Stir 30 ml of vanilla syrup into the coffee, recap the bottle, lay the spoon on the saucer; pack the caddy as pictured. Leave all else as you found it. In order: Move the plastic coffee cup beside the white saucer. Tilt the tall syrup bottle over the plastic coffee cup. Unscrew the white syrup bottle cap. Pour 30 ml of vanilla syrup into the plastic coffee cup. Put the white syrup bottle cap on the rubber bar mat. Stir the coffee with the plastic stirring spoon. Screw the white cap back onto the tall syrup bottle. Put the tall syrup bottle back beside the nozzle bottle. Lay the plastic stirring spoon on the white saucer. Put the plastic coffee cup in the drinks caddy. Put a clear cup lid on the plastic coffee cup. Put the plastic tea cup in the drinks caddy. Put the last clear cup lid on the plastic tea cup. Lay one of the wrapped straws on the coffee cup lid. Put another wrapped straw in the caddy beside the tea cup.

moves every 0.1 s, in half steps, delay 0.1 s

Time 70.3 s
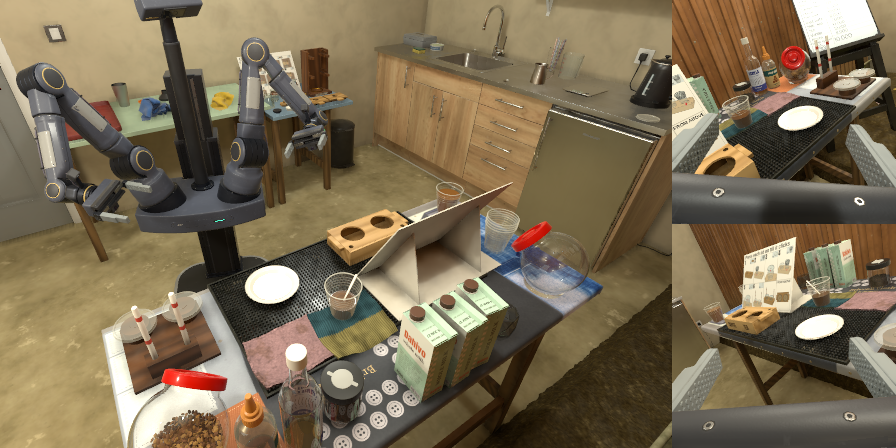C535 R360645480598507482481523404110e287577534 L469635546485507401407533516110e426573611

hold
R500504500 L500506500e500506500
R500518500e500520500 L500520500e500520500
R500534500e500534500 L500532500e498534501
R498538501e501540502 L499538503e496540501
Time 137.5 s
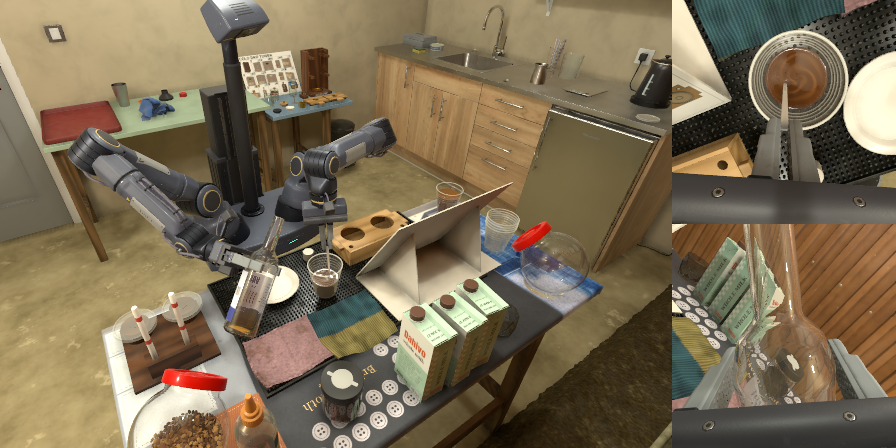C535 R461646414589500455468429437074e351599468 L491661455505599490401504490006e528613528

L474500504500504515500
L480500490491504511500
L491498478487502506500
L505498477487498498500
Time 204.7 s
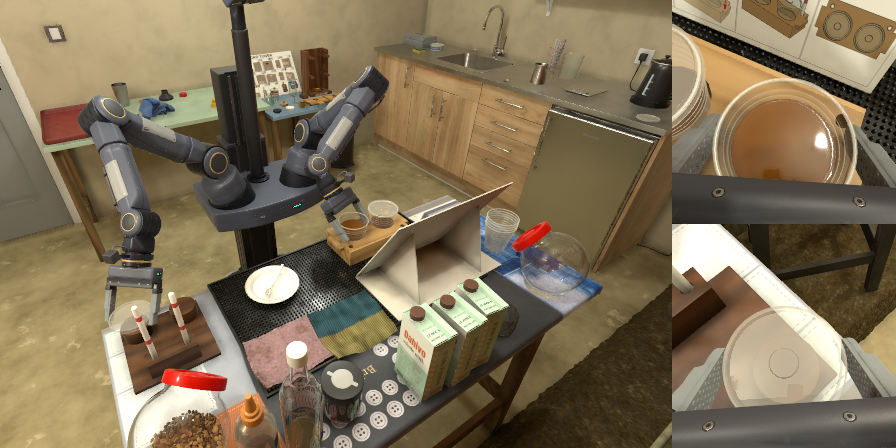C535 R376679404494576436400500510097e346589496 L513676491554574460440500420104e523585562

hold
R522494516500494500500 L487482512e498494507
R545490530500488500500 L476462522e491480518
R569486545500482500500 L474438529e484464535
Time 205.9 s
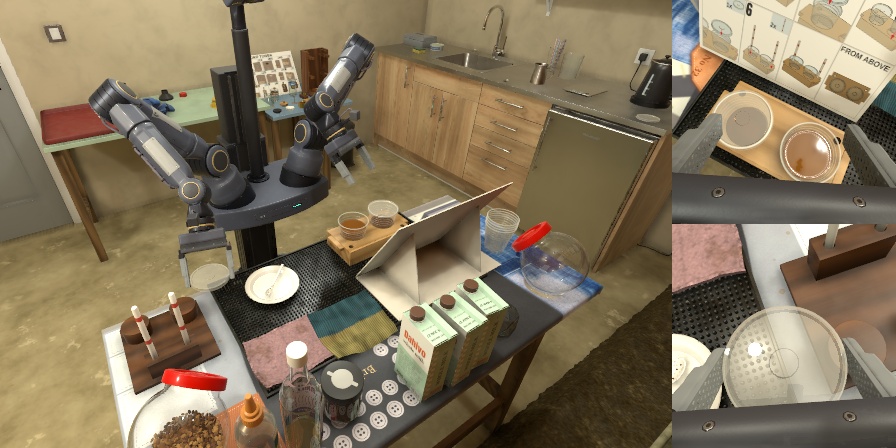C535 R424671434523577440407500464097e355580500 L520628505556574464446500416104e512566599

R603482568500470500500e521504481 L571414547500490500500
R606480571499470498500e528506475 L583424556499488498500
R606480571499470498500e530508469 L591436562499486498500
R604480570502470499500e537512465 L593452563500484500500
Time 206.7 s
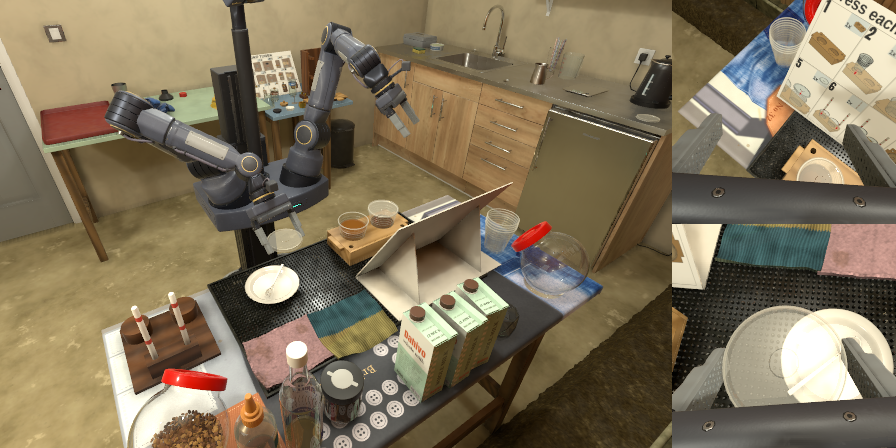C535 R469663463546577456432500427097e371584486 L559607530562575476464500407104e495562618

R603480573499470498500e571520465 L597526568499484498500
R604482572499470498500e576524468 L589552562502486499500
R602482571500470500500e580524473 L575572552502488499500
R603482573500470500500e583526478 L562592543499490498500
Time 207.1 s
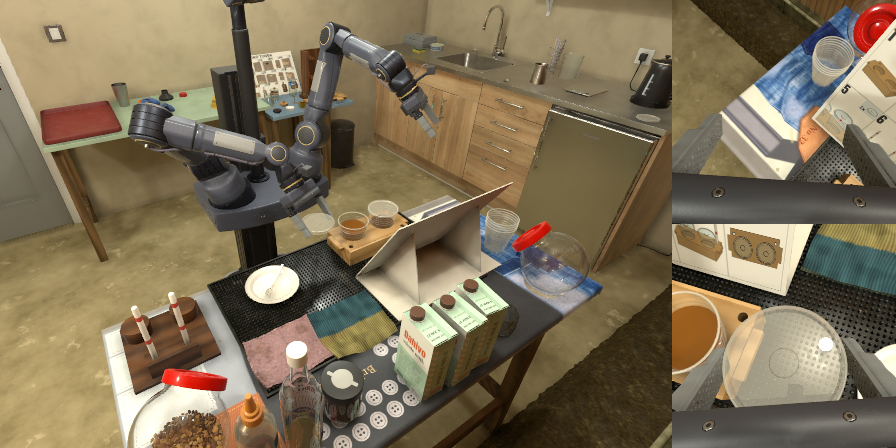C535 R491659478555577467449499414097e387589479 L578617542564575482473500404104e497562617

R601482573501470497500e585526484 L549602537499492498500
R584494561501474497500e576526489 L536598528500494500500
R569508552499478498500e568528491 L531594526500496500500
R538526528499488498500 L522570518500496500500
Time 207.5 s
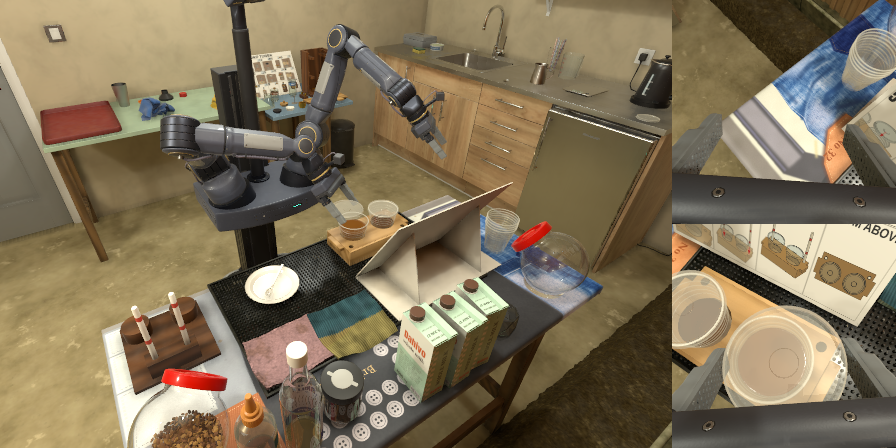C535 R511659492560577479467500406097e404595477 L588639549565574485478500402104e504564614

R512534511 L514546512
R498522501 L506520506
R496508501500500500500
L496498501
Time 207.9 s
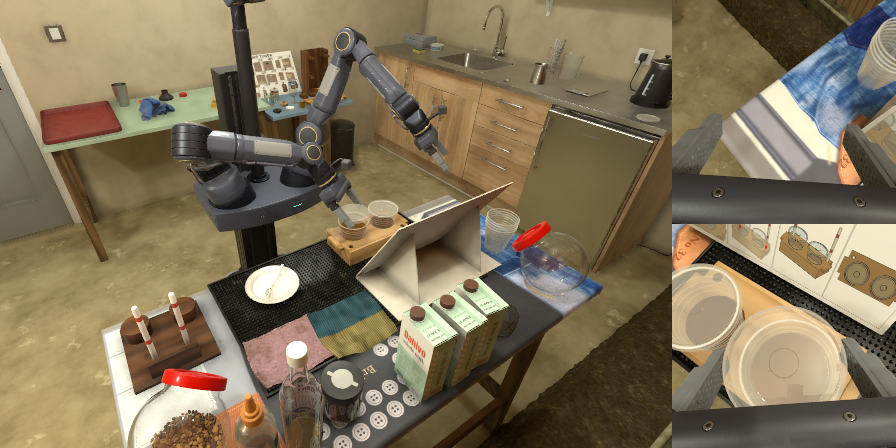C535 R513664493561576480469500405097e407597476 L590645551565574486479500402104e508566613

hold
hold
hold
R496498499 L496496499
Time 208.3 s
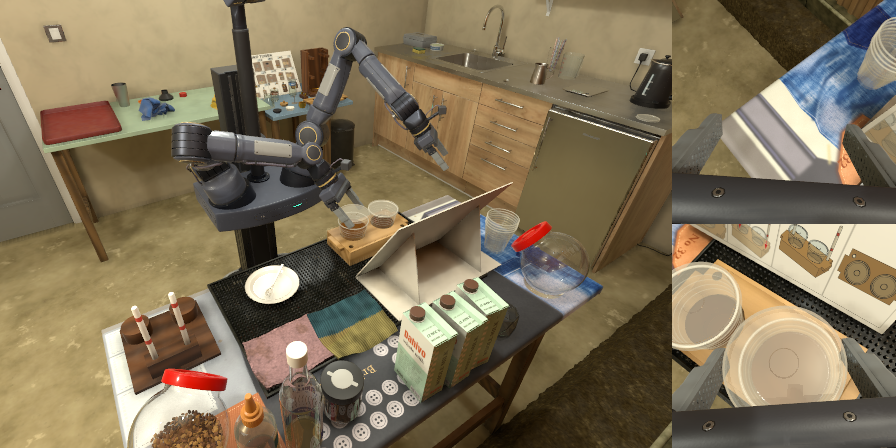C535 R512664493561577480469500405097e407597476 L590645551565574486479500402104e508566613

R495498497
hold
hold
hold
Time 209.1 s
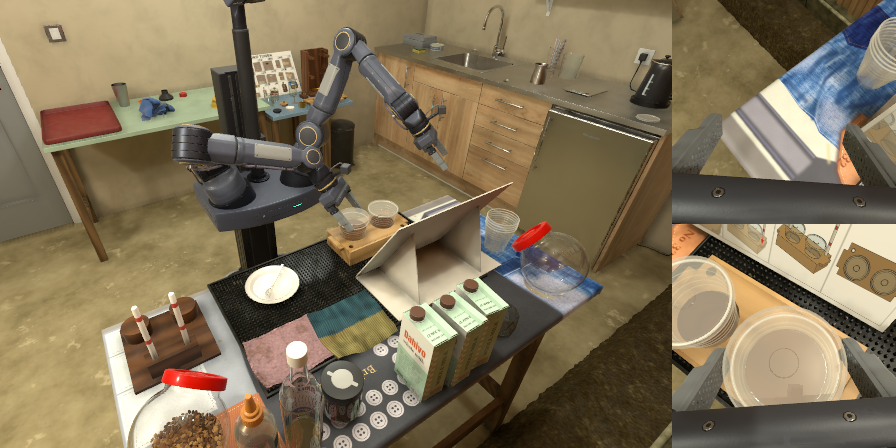C535 R512668492561577480469500405097e408599475 L590645550565574486479500402104e508565613

R496514501
R496510501
R498512501
R498516501
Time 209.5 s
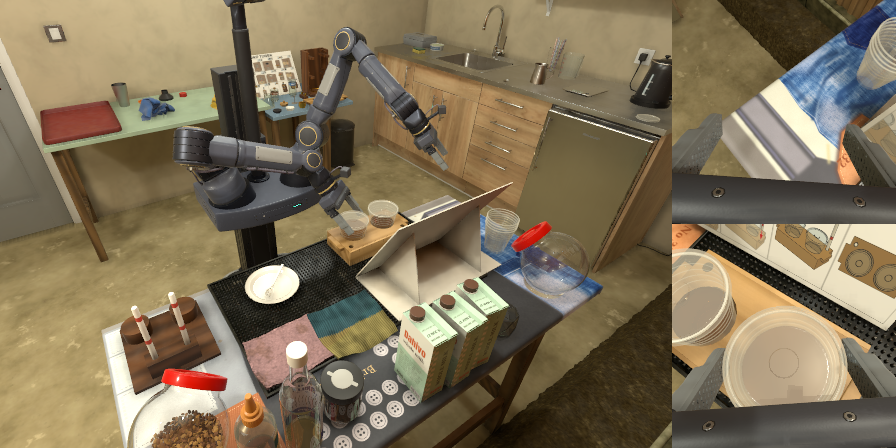C535 R512669492562576480469500405097e408599474 L590645550565574486479500402104e508565613

R496522501
R496524501
R496524501
R496522501
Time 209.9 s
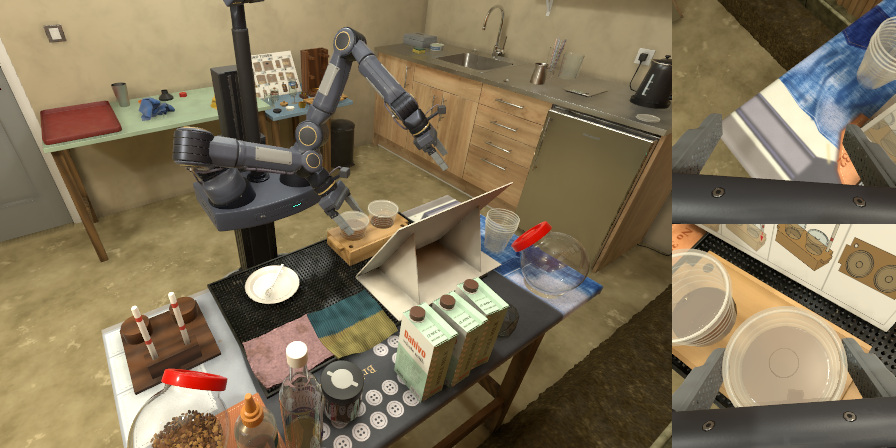C535 R512669492563575479469500405097e408600474 L590645550565574486479500402104e508565613

R496512501
R496504501502500506511
R496502501501500504500
R496500501
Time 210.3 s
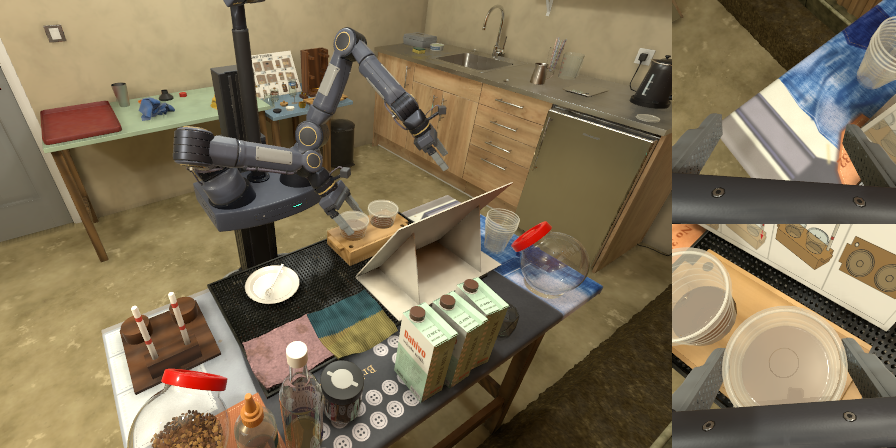C535 R512670492561576480469500405105e408599475 L590645550565574486479500402104e508566613

hold
hold
hold
hold
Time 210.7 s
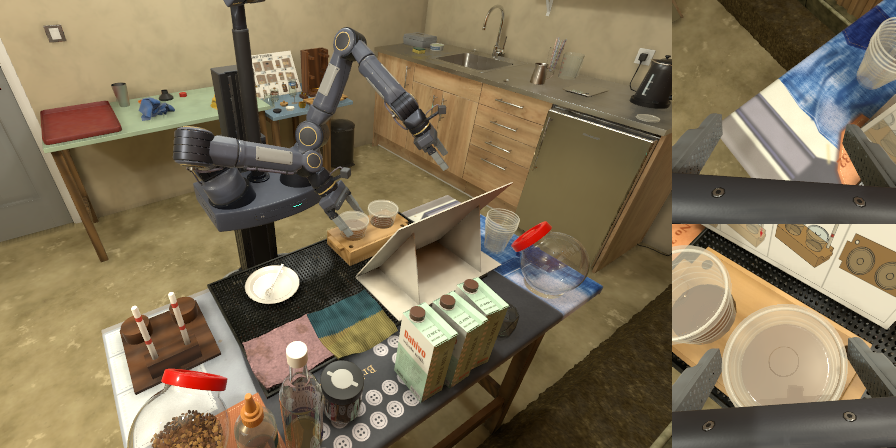C535 R512670492561577480469500405108e408599475 L590645550565574486479500402104e508565613

R487480504
R473460507
R454444502500504500500e449468510
R439440488500508500493
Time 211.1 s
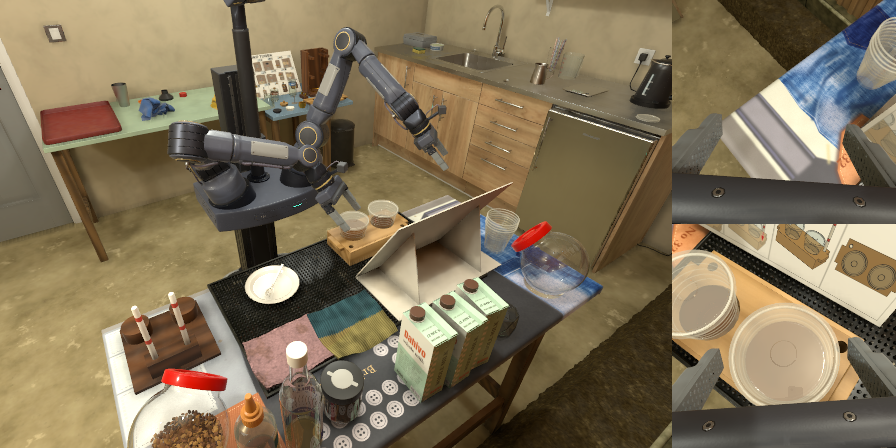C535 R507663493561576479468500405108e402595476 L590645550565574486479500402104e508565613

R422450458500516500500
R410466428499522498500
R402476409499528498493
R398478402500530500500e401474538
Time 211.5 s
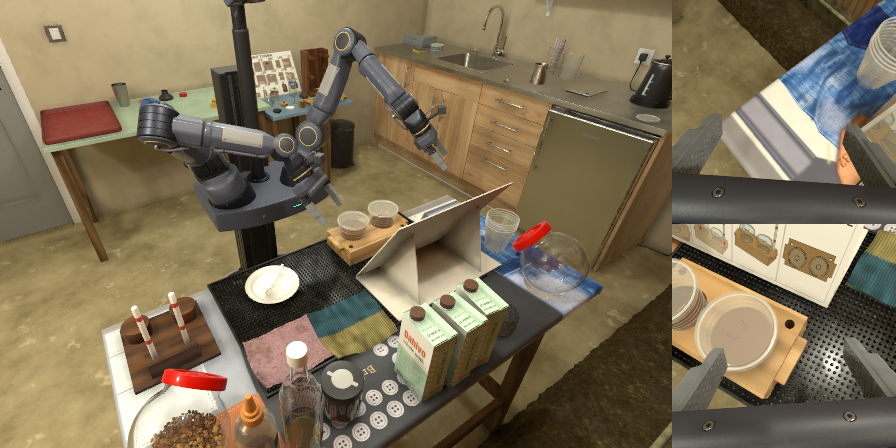C535 R489654479558576470454500411094e382586482 L590645550565574486479500402104e508566613

R398478402500530500493e410478541 L498498501
R398478402497530499500e419476549
R398478402497530499493e431476553
R396478403498530501500e441480552
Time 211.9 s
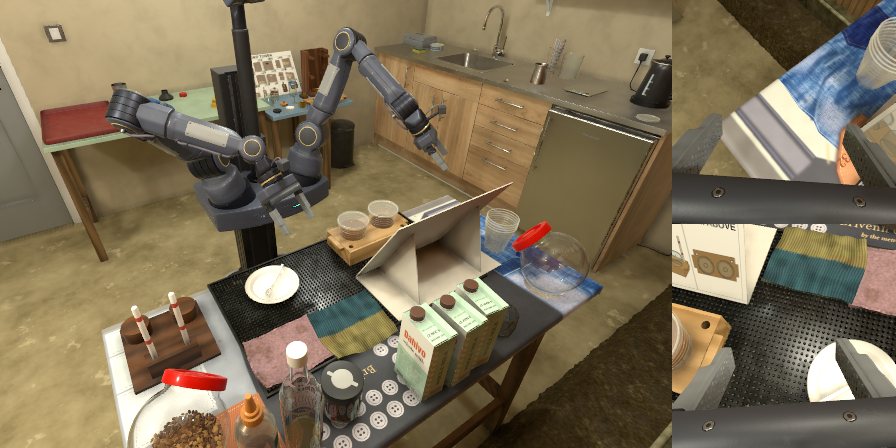C535 R467650458550575457436500423080e364581493 L590645550565574486479500402104e508566613

R398478404498530501493e452484549
R398478404497530499500e461488542
R396478403497530499493
R397478405497530499500
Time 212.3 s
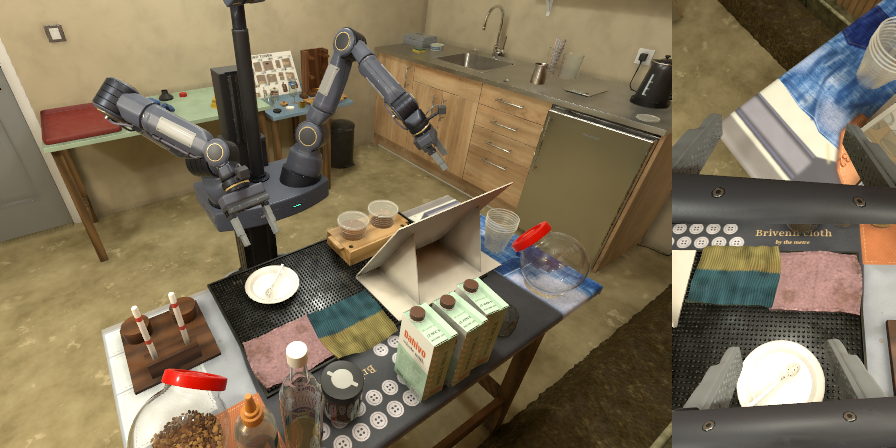C535 R446645438540574447421500439066e355578502 L590645550565574486479500402104e508565613

R397478407497530499493
R402478409500530500500
R403480411500528500493e482514495
R405482412497528499500e482520489
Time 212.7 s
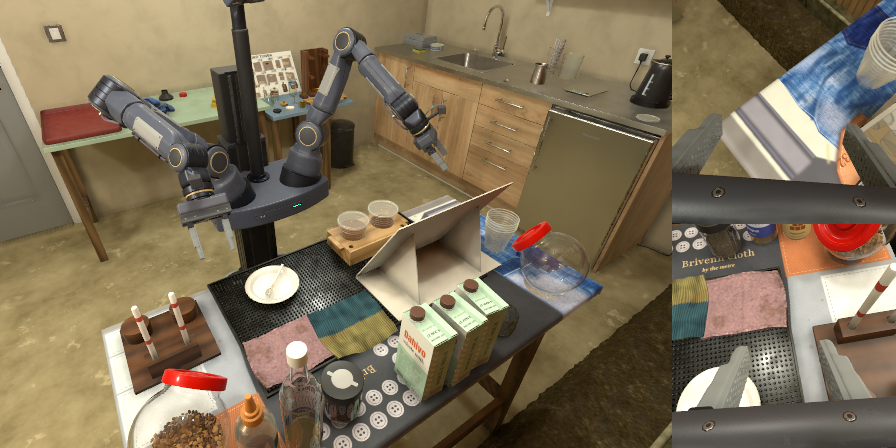C535 R424641418528574439409500458052e350579504 L590645550565574486479500402104e508565613

R417490417497524499493
R437500426498520501500
R469514447498512501495
R493522464
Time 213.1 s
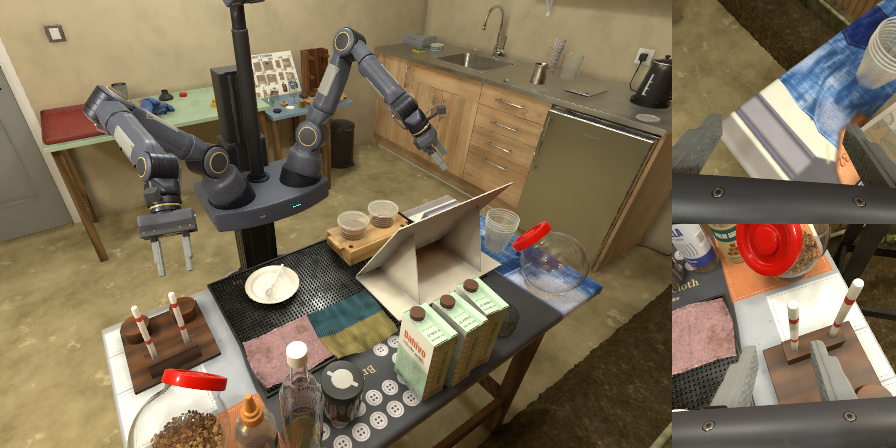C535 R411641402520573435404500471040e349585499 L589645550565574486479500402104e508566613

R503516484
hold
R501498504
hold
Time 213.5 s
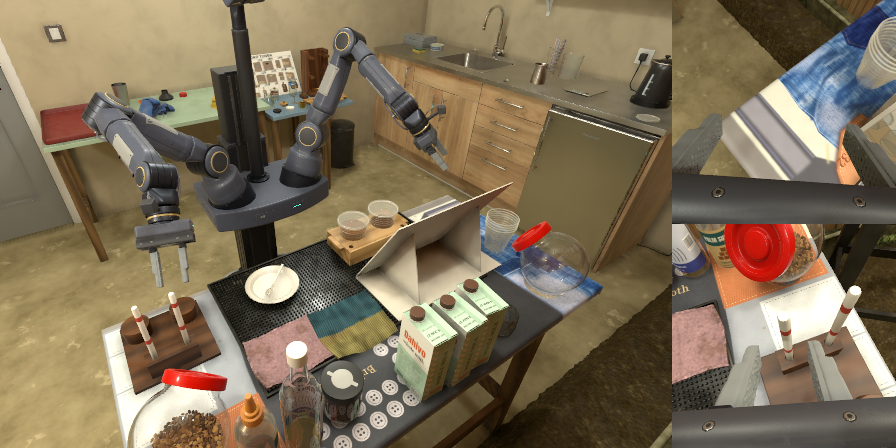C535 R411643400519573435404500471040e349586496 L589645550565574486479500402104e508566613

hold
hold
hold
hold
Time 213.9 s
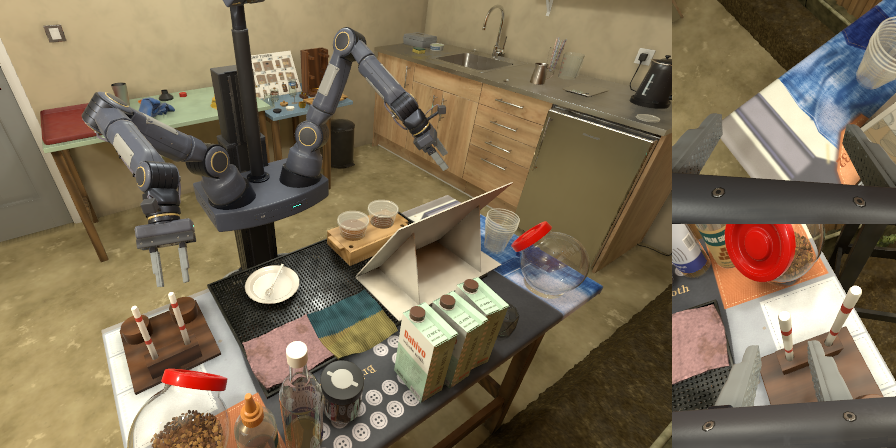C535 R411643400520573435404500471040e349586496 L590645550565574486479500402104e508566613

hold
R503514491500500500497
R505532475
R506540467
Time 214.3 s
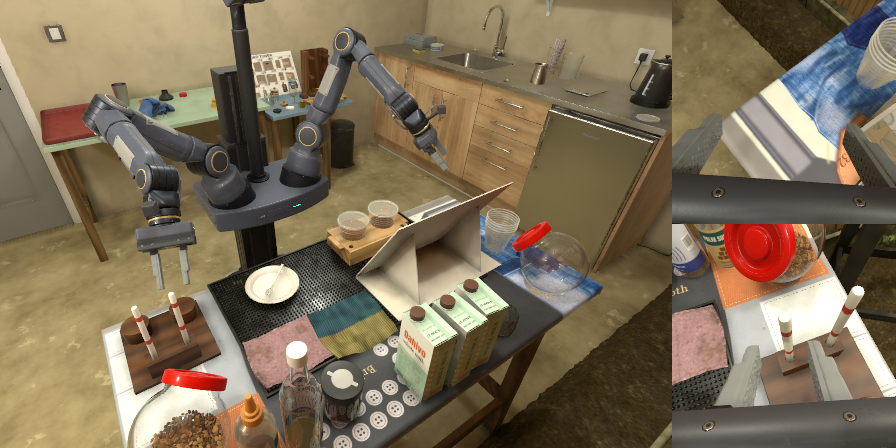C535 R412647397519573435404500471040e350589493 L590645550565574486479500402104e508566613

R508540466
R509534470500500500497
R507528475
R502514487498500501497
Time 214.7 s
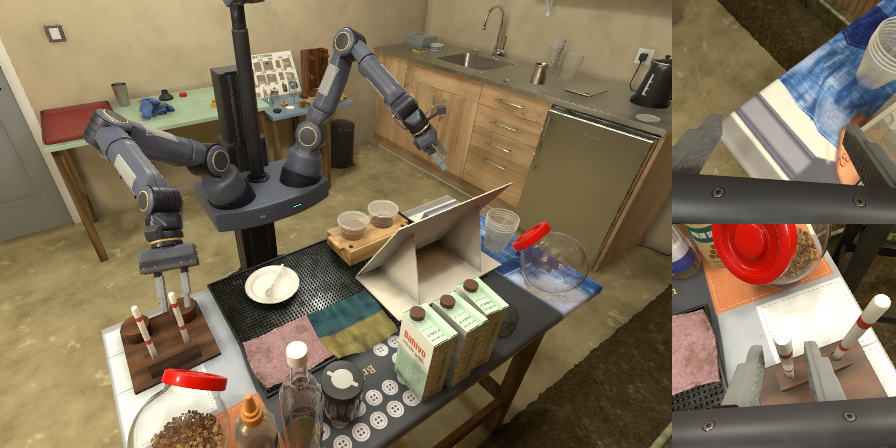C535 R414655390519574435404500471034e352595486 L590645550565574486479500402104e508566613

hold
R499498503500500500497
R499498503
R501498502500500500497
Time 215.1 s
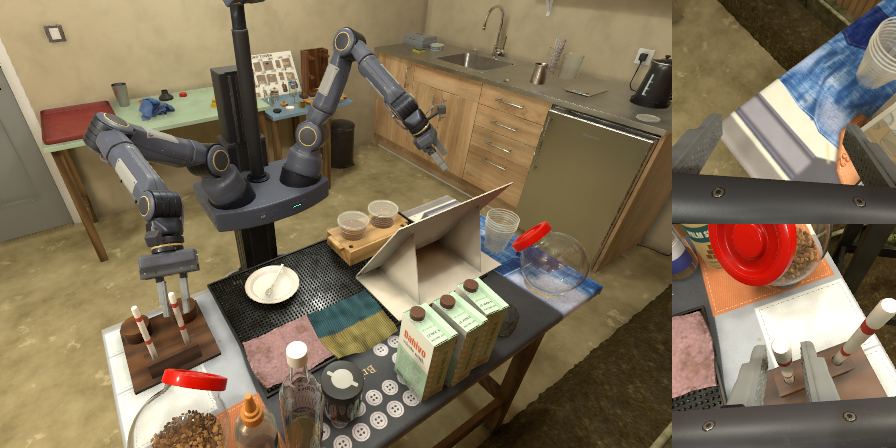C535 R414655389519573435404500471028e352596485 L589645550565574486479500402104e508566613

R501498502
R499498503499500498497
hold
R499498503500500500497
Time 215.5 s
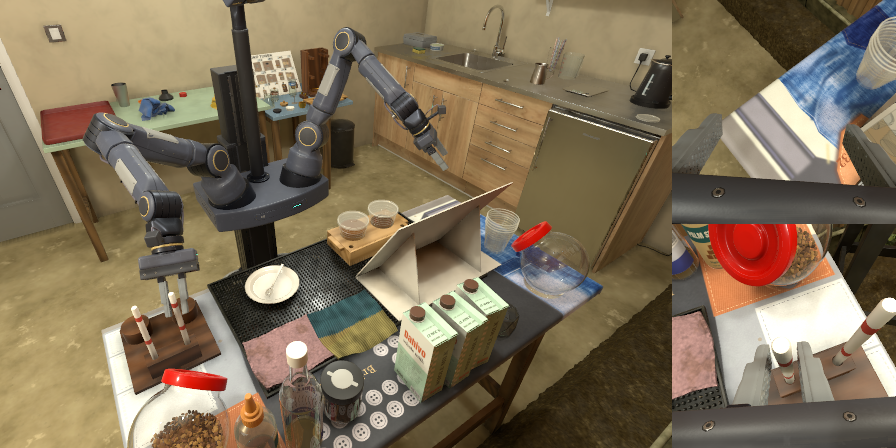C535 R414656389520573435404500471022e352596485 L589645550565574486479500402104e508566613

hold
R501498502500500500497
hold
R499498503500500500497
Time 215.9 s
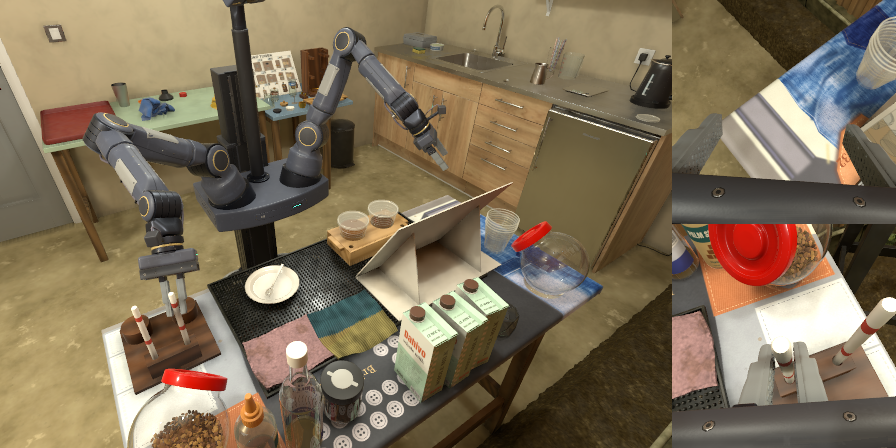C535 R414655389520573435404500471016e352596485 L590645550565574486479500402104e508566613

hold
R499498503500500500497
hold
R500498500500500500497
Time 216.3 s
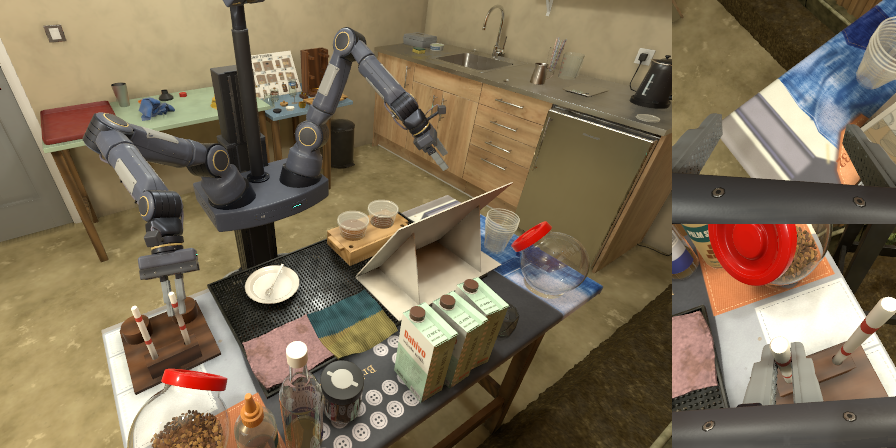C535 R414655390520573435404500471011e352596485 L590645550565574486479500402104e508566613

hold
hold
R499496503
R499480503
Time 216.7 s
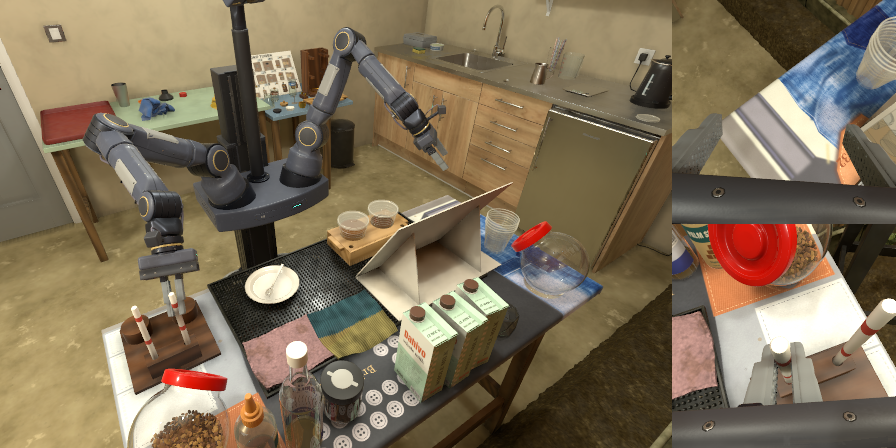C535 R414655389520573435404500471011e352596485 L590645550565574486479500402104e508566613

R499462503
R501446502
R499442503
R501446502
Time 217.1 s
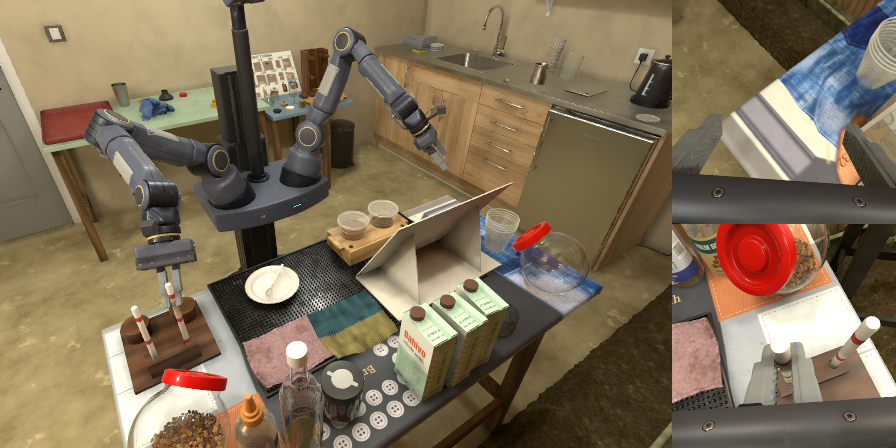C535 R414646389520573435404500471011e352593487 L590645550565574486479500402104e508566613

R499460503
R501478502
hold
hold
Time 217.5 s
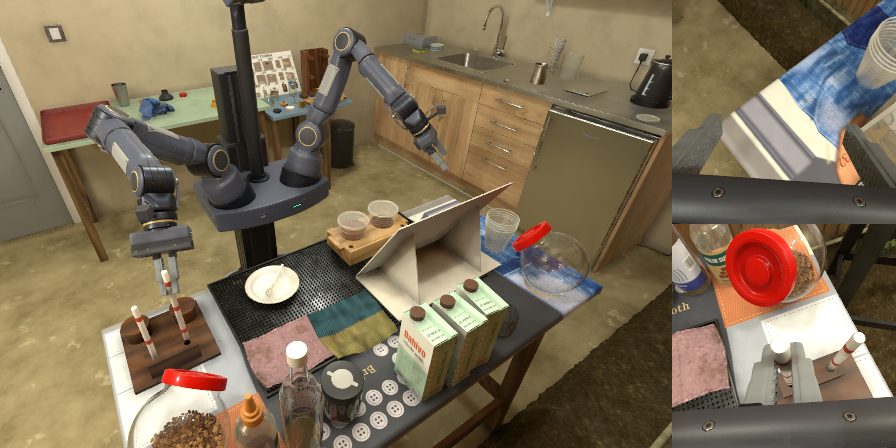C535 R414640389520573435404500471011e353592488 L590645550565574486479500402104e508566613

hold
R510478512498498501500
R524454522498494501500
R541424535500490500500
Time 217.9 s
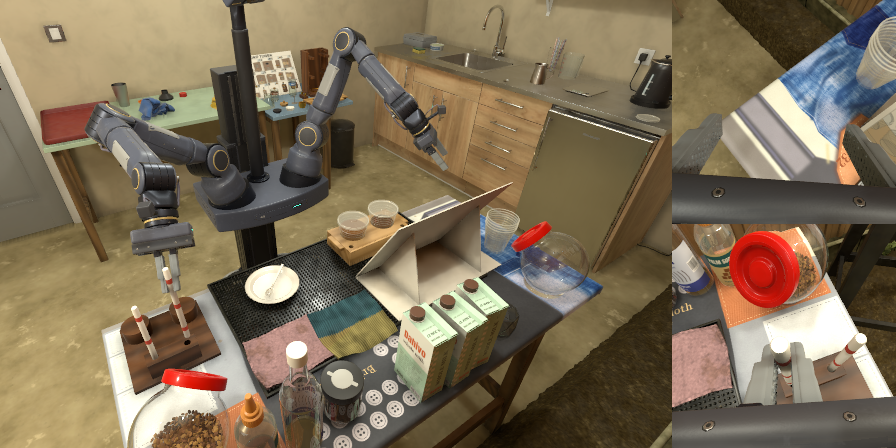C535 R416636391521573435405500469011e353590490 L589645550565574486479500402104e508566613

R553406542500488500500e516478512
R562392552500488500500e522476510
R571384557500486500500e530472509
R582390566500482500500
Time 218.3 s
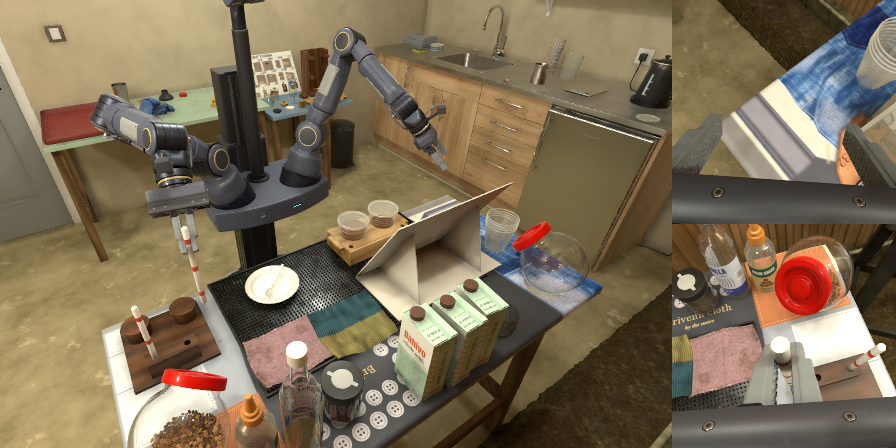C535 R429614402527573437408500460011e358584492 L590645550565574486479500402104e508565613

R590406572500480500500
R599422580500478500500
R607432588500476500500
R609450592500474500500
